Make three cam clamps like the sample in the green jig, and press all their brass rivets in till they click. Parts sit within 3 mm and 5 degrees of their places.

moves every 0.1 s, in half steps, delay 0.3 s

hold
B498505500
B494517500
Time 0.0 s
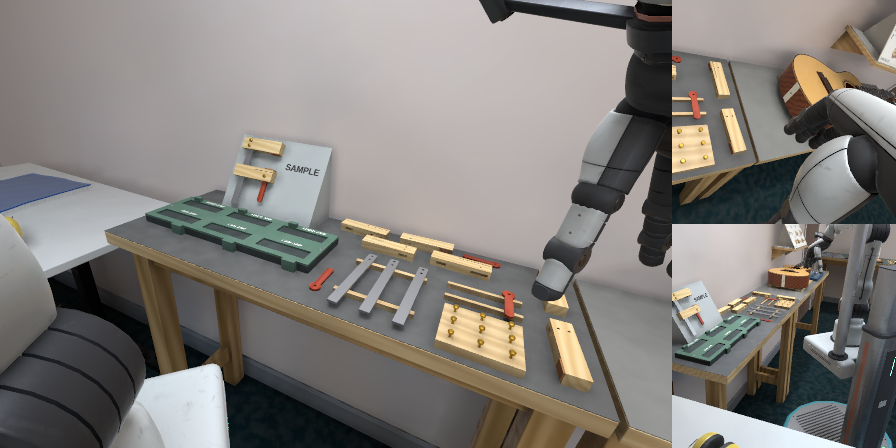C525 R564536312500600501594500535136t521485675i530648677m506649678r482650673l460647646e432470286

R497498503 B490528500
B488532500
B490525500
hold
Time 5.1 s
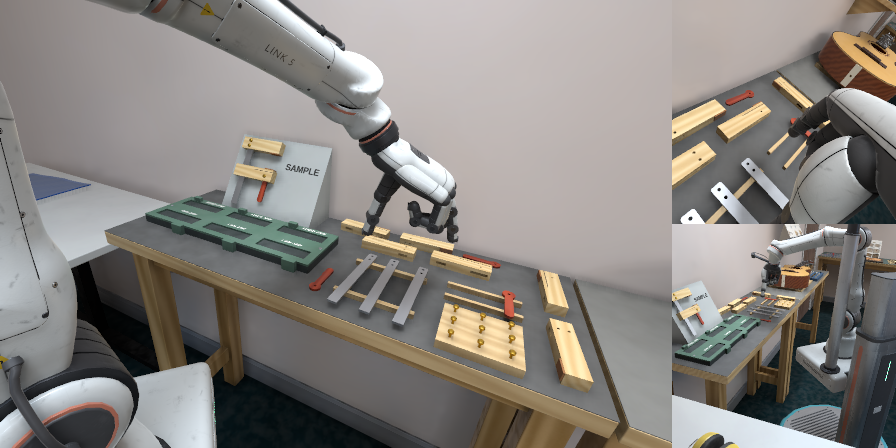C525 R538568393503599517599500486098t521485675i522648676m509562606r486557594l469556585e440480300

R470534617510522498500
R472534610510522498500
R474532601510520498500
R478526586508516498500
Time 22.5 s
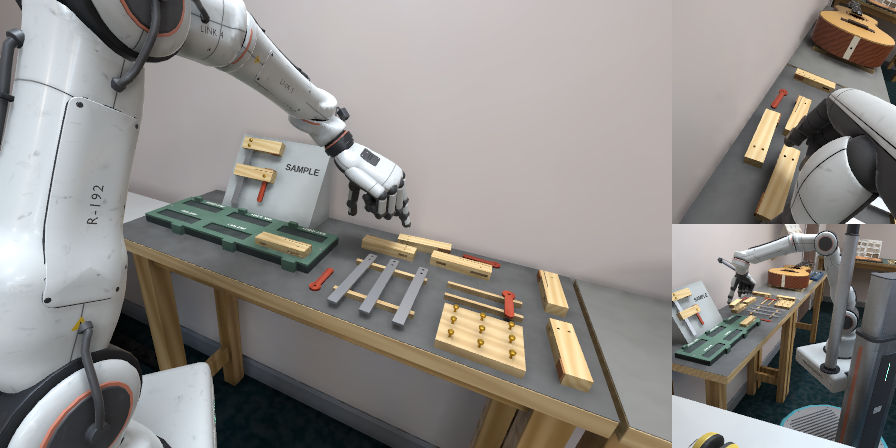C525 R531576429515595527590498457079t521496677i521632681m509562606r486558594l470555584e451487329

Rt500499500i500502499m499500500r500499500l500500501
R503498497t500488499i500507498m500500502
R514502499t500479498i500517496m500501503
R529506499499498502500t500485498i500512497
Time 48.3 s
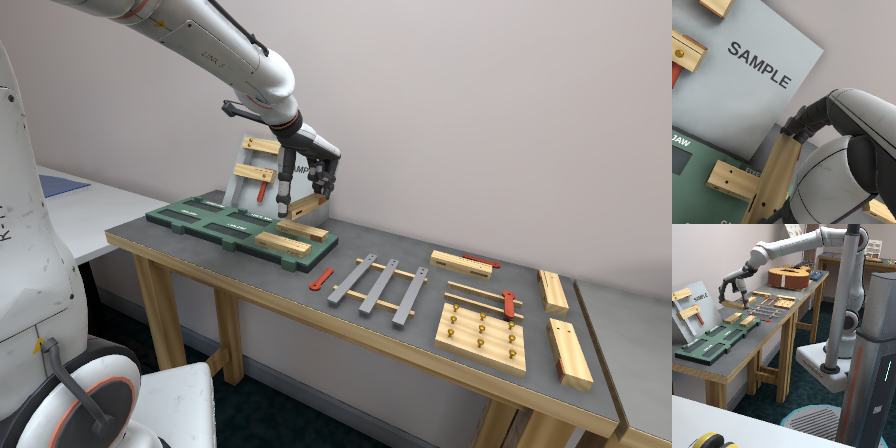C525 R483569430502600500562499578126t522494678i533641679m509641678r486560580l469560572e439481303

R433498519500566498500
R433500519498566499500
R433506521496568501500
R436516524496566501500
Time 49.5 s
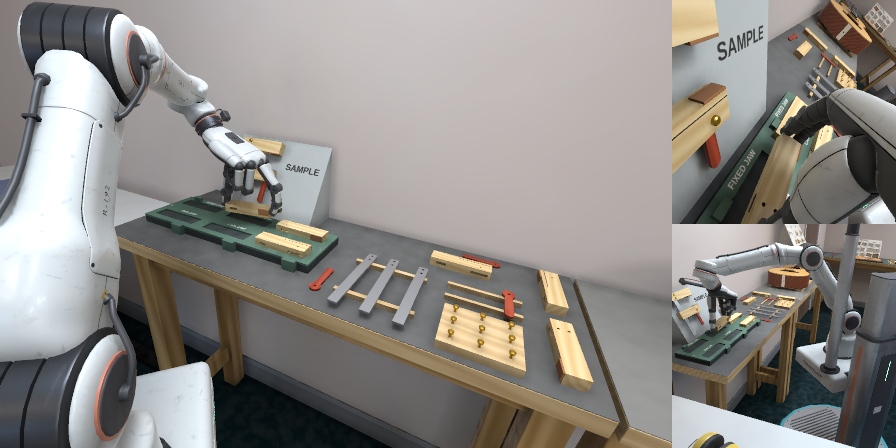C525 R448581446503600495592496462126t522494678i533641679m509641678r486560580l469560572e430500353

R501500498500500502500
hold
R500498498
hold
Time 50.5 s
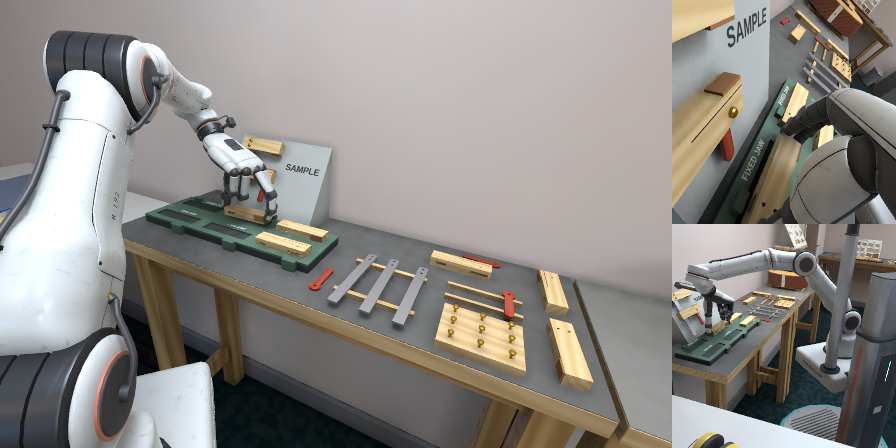C525 R446584448501600495589497455126t522494678i533641679m509641678r486560580l469560572e429506360

R502502501502500500500
R500504502
R500504500
R500504502
R499502504
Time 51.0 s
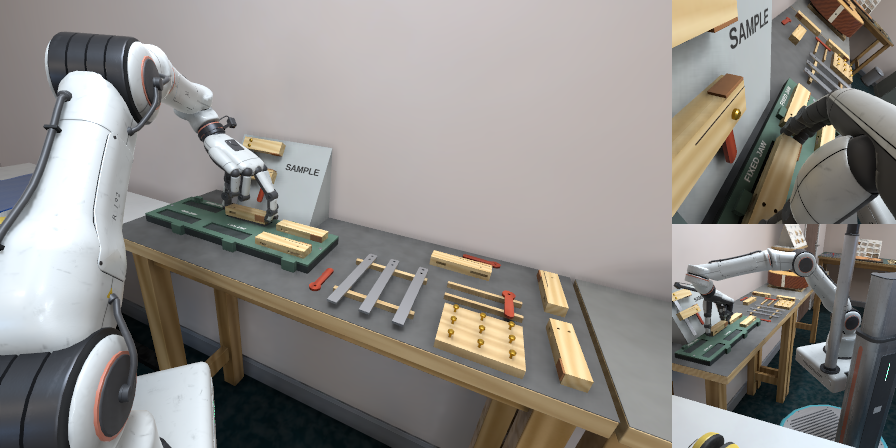C525 R446585449501600495589497455125t522494677i533641679m509640678r485561579l469560572e429506360

R499502504
R500502500502500501500
R501504498504500501500
R501506496508500500500
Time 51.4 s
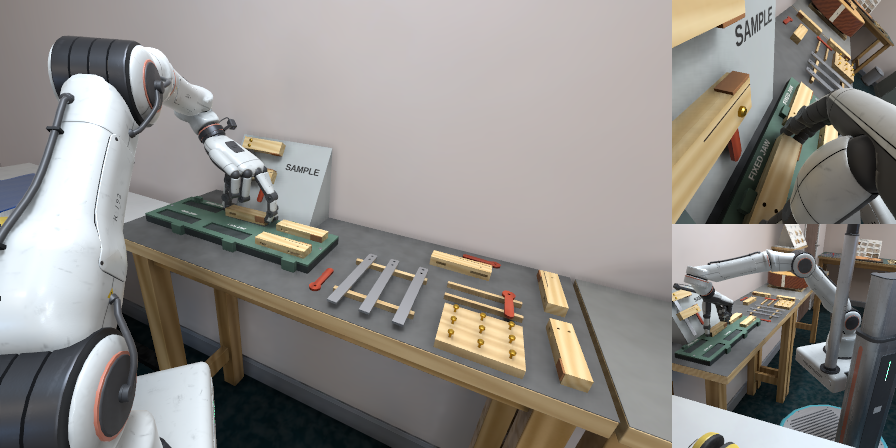C525 R446586449501600495589497455125t521494677i533641679m509641678r485561579l469560572e429507361

R500508494508500500500
hold
hold
Rt502516503
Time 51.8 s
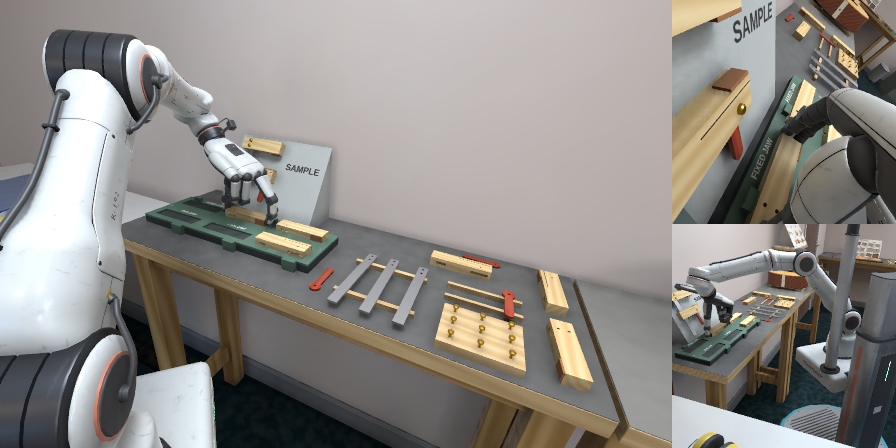C525 R446588449501600499589499455125t520494677i533641679m509641678r485561579l469560572e429506359

Rt501507501i500495501m500496500
Rt500499500i500501500m500501500
hold
Rt500499500i500502500m500502500
Rt500499500i500501500m500502500
Rt500498500i500502500m500503500
hold
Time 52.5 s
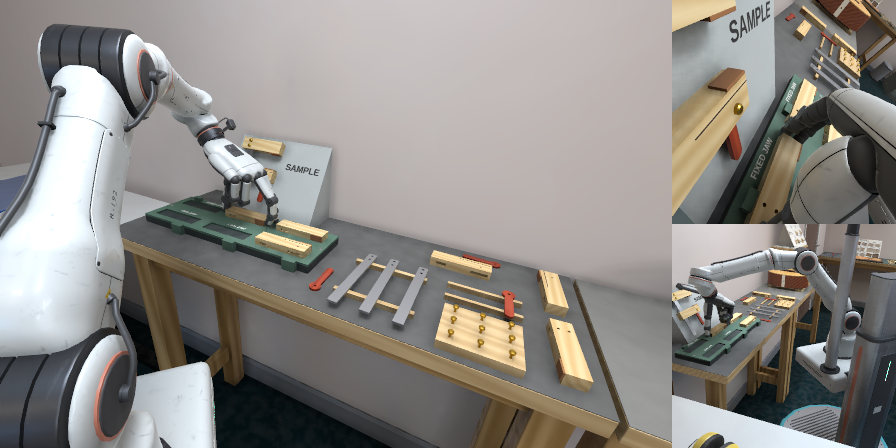C525 R446588449501600500589499455130t521491677i533643678m509643678r485561579l469560572e429504358

Rm500502500
R502494500i500498500r501500500l499500500
R500488498m500501500
R500476498t500499500i500501500m500501500r501498505l500497503
R500464498i500501500m500499500r500498506l502496510
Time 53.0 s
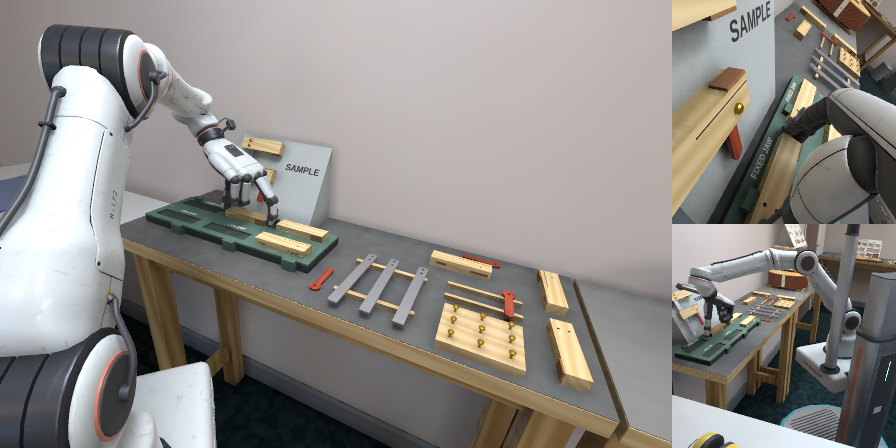C525 R446588449501600500589499455134t521490677i534645678m509645678r485561579l469560572e429505358

R505454497500498500500t501505500i500494500m500494500r500497514l502496512
R513450495500496500500t501511500i500489500m500488500
R528454489500492500500t500511500i500490499m500488500l501500504
R543466483500486500500t500510500i500491500m500488500
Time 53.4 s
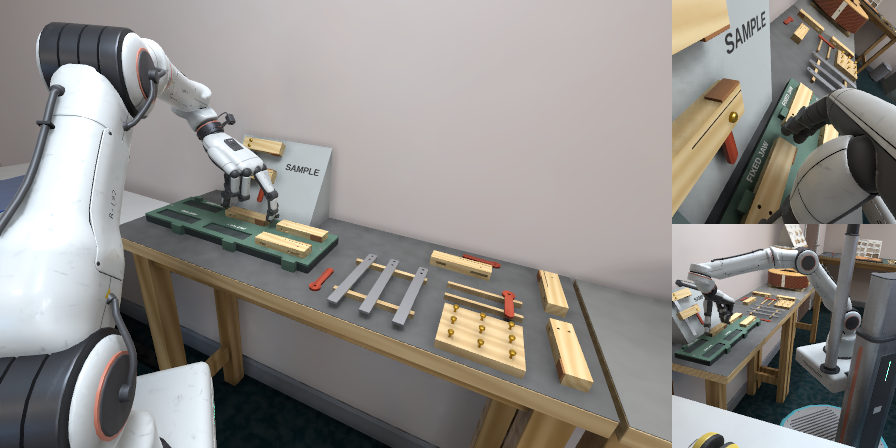C525 R446583449501600500589500455135t521489676i534645678m509646678r486559583l468557576e429504358

R563478478500478500500t500511500i500489500m500488500
R576492473500474500500t500511500i500488500m500488500
R589500469500470500500t500510500i500490500m500488500
R593502466500468500500t500510500i500489500m500488500
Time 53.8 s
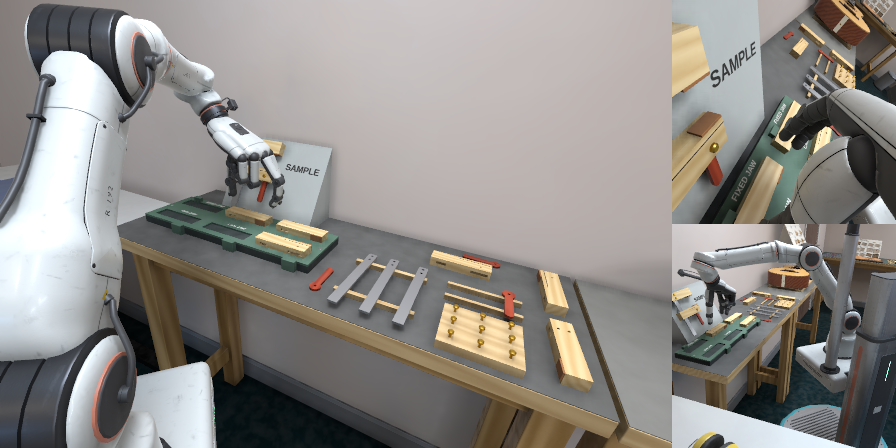C525 R452574447501600500592500461109t521501677i533632678m509632678r486557594l470555585e432499352

R596502465501468498500t500509500i500488500m500488500
R594504466501468498500t500509500i500489500m500488500
R594504466501468498500t500509500i500489500m500490500
R596504465501468498500t500510500i500495500m500495500
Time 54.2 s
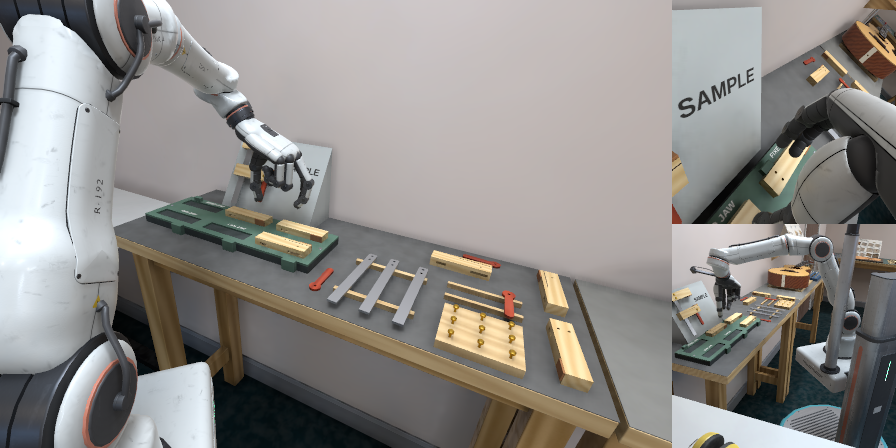C525 R471573441499600500599501483082t521514677i533618678m509616678r486557594l470555585e438491340

R594502466501468498500t500499500i500499500m500499500
R596502465501468498500t500504499i500496499m500496499r499500499l500500499
R594504466502470500500t500502500i500498500m500499500r499500500l501500500
R596504465502468500500t500505500m500499500
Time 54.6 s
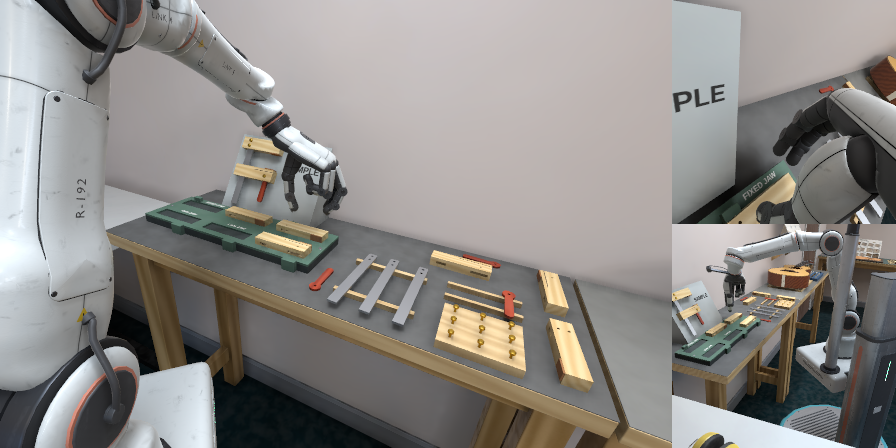C525 R494575434499600500599501512056t521527677i533604678m509603678r486557594l470555585e444485325

R595504468501468498500t500503500i500499500m500499500
R596502465501468498500t500511498i500494499m500495499r500501497l500500497
R594502466501470498500t500502500i500499500m500501500r501500500l500500501
R596504465503470497500i500501500m500502500l500500501
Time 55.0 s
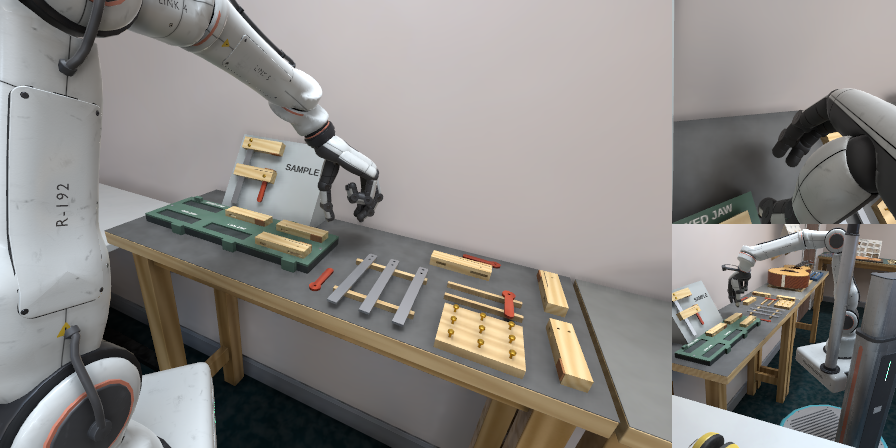C525 R513576428498600500594502533052t522528677i533602678m509602678r486557594l470555584e447484319

R595504468503470497500r500500502
R593502468501470498500i500502500
R589504469501470498500t500499500
R587506470502470500500
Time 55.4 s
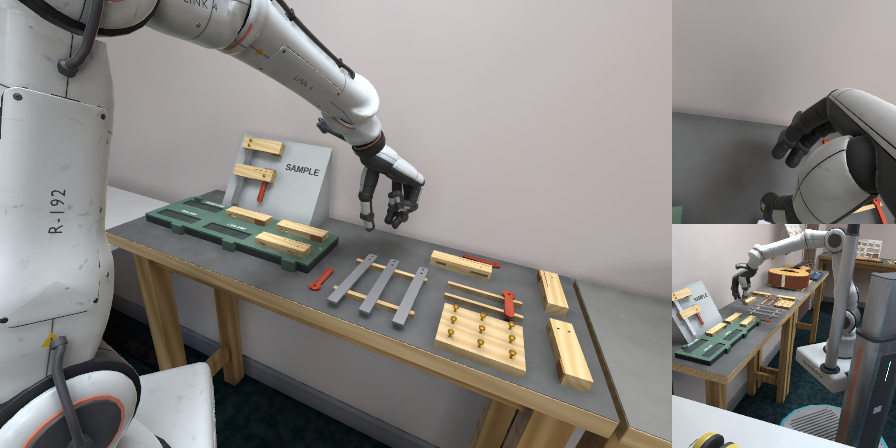C525 R533577421498600499583502555046t521533676i533600678m509601678r486557593l470555585e452484317

R587508468502472500500
R587512470502472500500
R583514471502472500500
R572516474502476500500
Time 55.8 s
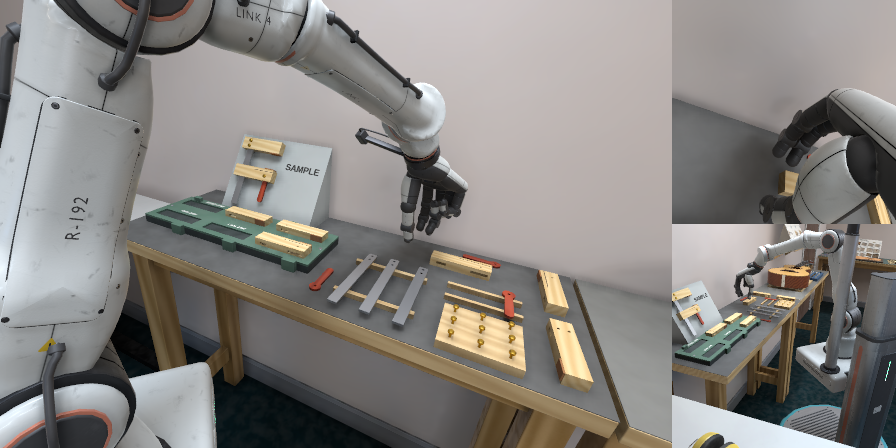C525 R553579415499600499568501573050t521531677i533602678m509602678r486557594l470556585e462487320

R553514480504484499500
R533508485502490500500
R520504491501494498500
hold
